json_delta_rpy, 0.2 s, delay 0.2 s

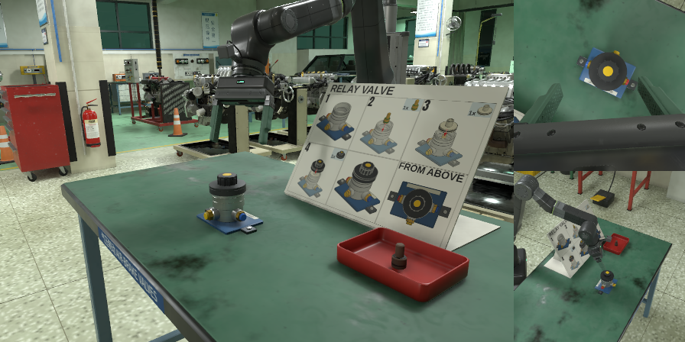R 605 -287 973, 41 -5 -91, -13 -99 -1, 99. Camera 1350 -21 1111, -92 -28 -26, -29 96 -3

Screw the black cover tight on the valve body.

{"arm": {"position": {"x": -15.0, "y": 9.0, "z": 10.5}, "rotation": {"roll": -1.1, "pitch": -7.8, "yaw": 0.4}, "grip": 1.00}}
